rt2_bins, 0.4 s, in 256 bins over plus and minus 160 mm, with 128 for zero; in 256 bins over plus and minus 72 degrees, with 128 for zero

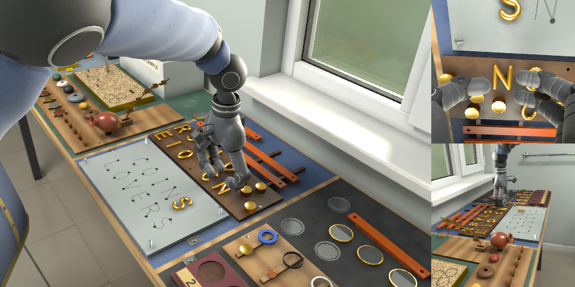R 669 74 30, -1 -1 -100, -53 85 0, 33, tips 0 -29 159, 15 26 160, -15 27 160. Base. Camera 596 -679 623, 6 83 -55, 100 -6 2

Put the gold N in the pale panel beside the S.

0 130 128 123 128 128 128 200 128 128 128 128 128 128 128 128 128 128 128 128
